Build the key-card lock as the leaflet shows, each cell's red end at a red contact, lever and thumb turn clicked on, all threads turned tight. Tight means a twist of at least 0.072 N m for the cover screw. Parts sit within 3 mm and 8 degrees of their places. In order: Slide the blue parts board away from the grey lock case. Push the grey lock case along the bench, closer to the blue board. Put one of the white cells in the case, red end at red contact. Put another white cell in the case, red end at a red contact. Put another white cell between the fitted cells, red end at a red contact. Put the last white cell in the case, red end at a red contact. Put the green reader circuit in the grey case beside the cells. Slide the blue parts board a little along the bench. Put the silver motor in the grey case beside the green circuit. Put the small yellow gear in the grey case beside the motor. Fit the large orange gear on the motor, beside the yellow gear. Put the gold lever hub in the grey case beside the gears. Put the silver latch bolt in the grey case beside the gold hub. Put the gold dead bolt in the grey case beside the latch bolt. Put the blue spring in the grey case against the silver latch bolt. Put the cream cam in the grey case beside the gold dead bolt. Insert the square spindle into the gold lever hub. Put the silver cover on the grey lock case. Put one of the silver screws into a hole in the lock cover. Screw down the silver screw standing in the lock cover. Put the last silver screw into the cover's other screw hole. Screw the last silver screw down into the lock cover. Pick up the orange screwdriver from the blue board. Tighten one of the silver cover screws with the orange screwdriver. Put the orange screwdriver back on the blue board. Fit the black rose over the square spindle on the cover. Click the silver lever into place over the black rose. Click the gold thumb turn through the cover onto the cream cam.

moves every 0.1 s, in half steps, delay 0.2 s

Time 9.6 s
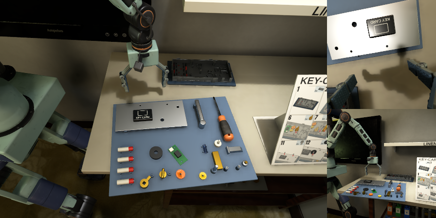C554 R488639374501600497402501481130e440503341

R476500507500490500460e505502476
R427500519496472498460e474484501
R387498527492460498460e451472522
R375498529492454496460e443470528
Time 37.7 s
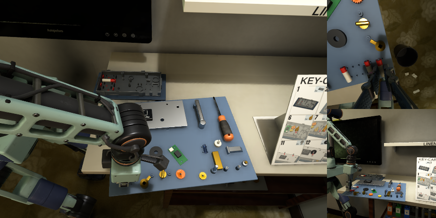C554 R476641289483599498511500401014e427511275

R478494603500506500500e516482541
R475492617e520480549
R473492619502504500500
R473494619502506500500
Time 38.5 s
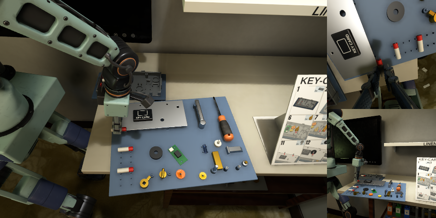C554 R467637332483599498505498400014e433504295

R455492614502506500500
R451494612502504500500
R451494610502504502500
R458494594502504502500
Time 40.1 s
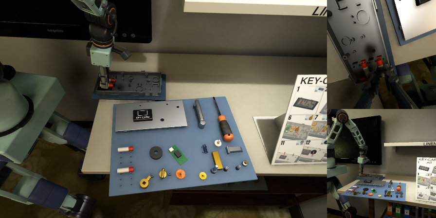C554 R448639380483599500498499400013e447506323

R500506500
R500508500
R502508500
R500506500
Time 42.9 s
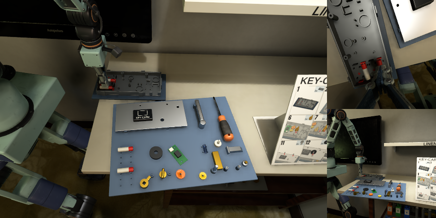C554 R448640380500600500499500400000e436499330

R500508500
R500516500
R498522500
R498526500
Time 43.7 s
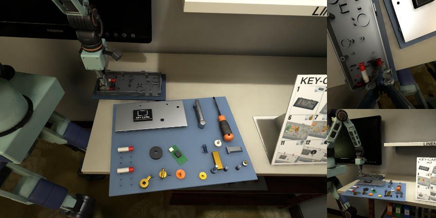C554 R448643380501600500499500400000e438500332

R502502502500500500500
hold
hold
hold
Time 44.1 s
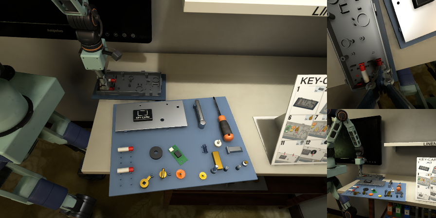C554 R448643380501600500499500400000e437500332

hold
hold
R500502500
R500498500
R500490500
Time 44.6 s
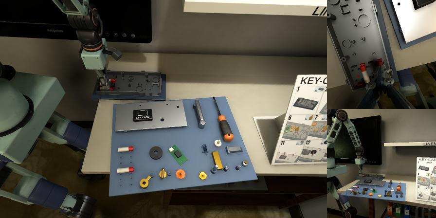C554 R449643380501600500499500400000e437500332

R502462498
R506444490500500500523
R515454471500498502500
R526476445500498504500
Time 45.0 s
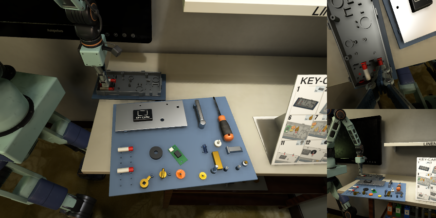C554 R449637380501600500499500400000e434498330

R542490416500496506500e490498442
R550498398500494508500
R553500390500496508500
R551500386498496506500
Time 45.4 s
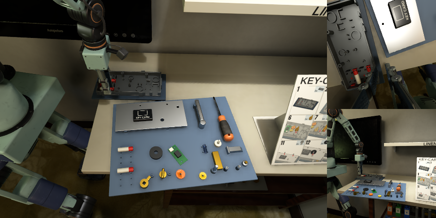C554 R456632366497600500501500400023e427495319

R543500384498494506500
R537500381498494506500e493514438
R531500379498496508500e493516438
R529500377496494508500e490516444
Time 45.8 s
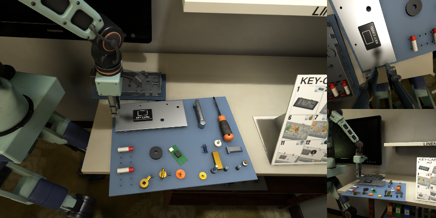C554 R466632340491600500505501400023e426497304

R527500377496494506500e492518448
R527500381496496506500e494520450
R524500393496496506500
R520504415498496506500
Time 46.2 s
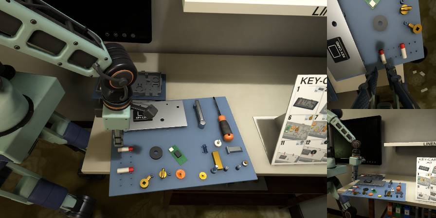C554 R472632313485599500509501400023e424501291

R512516448
R507524476496498500500
R504516494
hold
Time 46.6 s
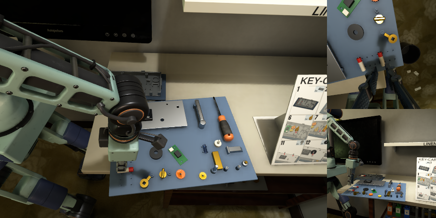C554 R475634298482598499511501401023e425506282

R500500500500500500500
hold
hold
R500514500
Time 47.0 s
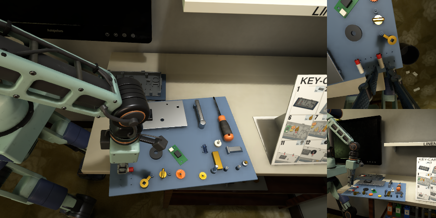C554 R475636297482598498511500401023e426507281

R502530502
R502540502
R500540502
R500528500
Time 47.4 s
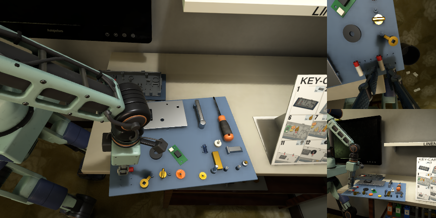C554 R476640297482598498511500401023e428508280

R500516500
R500506500e502504494
Re498502494
hold
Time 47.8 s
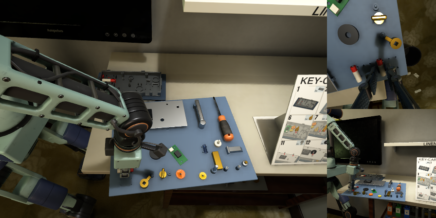C554 R475645298482598498511500401023e433512279

hold
R500500500500500500487
hold
hold
hold
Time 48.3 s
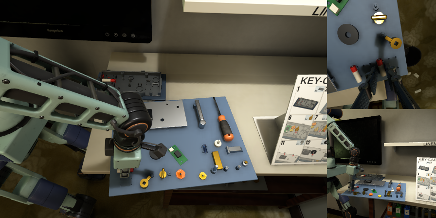C554 R475645298482598498511500401022e432512278

hold
R500500500500500500496
hold
hold
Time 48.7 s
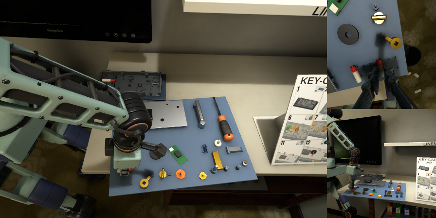C554 R475645298482598498511500401013e432512278

R500478500
R500458502500496500500
R495464518500484500500
R491484536500468500500
R488494560500444500500e509492520
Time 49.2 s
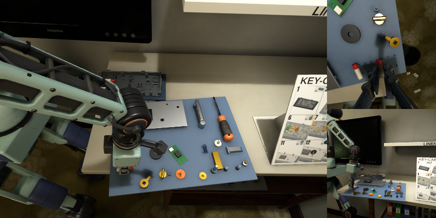C554 R475641298482598497512500401013e430509280

R483494577500426500500e517494523
R480494587500416500500e521494529
R478494591500414500500e523496533
R478494591500414502500e525500531
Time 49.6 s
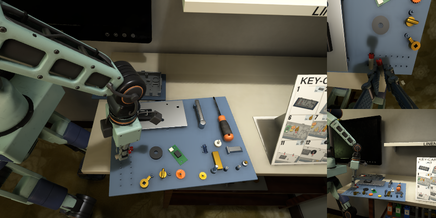C554 R473638310485598491550499413013e431507285

R480494591502414502500e527502531
R480496591502414500500e531504531
R478496589502414500500e531506531
R476494589500414500500e533508533
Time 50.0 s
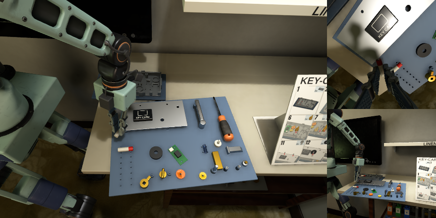C554 R469637330493598483593500463013e436506292

R474494589500414500500e533512533
R468496587502414502500e533512535
R464494587502414502500e531512535
R462494585502414500500e530514537
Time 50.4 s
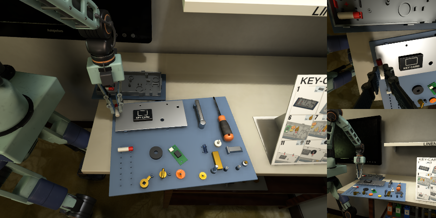C554 R464636350506598481596500529013e444508300

R460494584500414500500e530516539
R461494582500416500500e532518541
R463496581502418500500e530520539
R467498569502430500500e527520533
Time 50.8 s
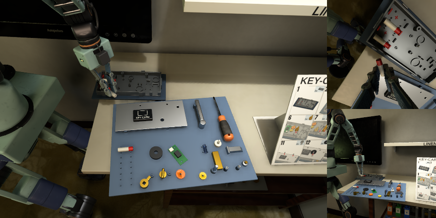C554 R455634369516598488557501582013e450510310

R476502553502446500500
R487520529502468500500
R496534512502488500500
R498526504
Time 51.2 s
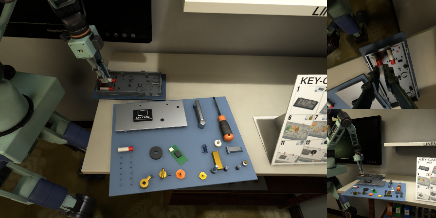C554 R449634384520598498507501600013e456514318

R498508500500500500500
hold
hold
R504506500
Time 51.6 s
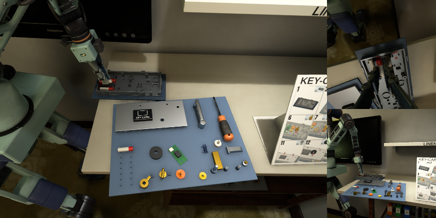C554 R448639386520598500501500600013e459517322

R506510500500502500500
R504508500
R500504500
R500506500
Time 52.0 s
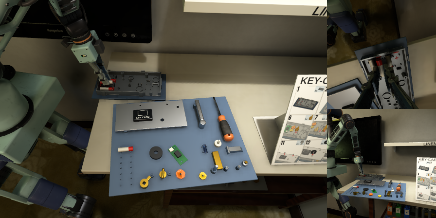C554 R448640386520598499502500600013e460517322

R500508500
R500508500
R500506500
R500504500
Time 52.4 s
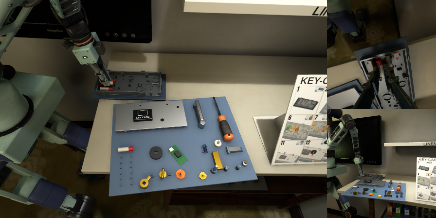C554 R449642386520598500502500600013e460518323

hold
hold
hold
R500502500500500500510
R500502500500500500505
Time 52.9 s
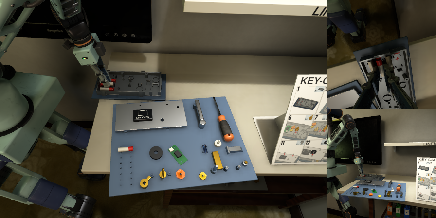C554 R449642386520598500502500600013e461518324

hold
hold
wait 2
R500492500500500504500
R500486500500500510500
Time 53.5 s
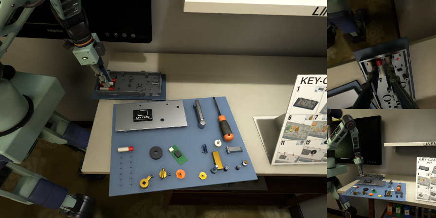C554 R449642386520598500502500600018e461518324

R500486500501500522500
R498492500501498530500
R500496500501498522500
R500500500502500510500
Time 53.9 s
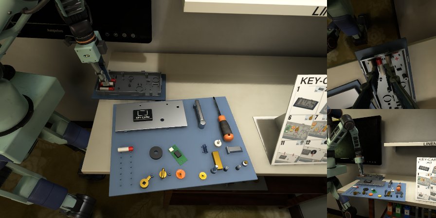C554 R448640386511599500502500600018e462520318

R498500500
hold
R500500500500500500482
hold
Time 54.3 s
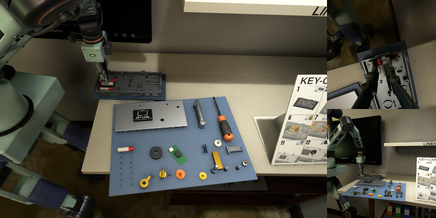C554 R448640386500600500502500600018e464524313

hold
hold
hold
R500504500
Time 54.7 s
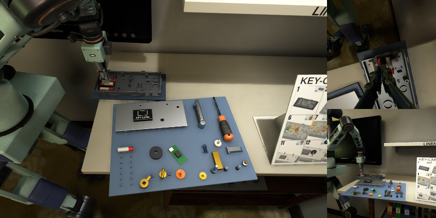C554 R448640386500600500502500600000e464524312

R500508500
R500516500
R500522500e512514510
R498526500e514516511
